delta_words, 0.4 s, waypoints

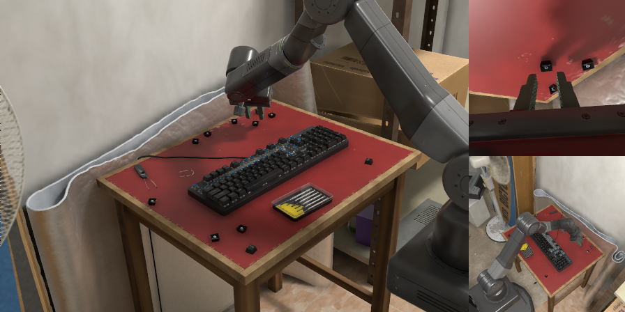R 26 671 1419, 12 85 51, -97 -1 23, 27. Base. Camera 710, -2 49 87, 100 5 0

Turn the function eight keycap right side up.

R left 1 down 17 tipaway 0 B500500500
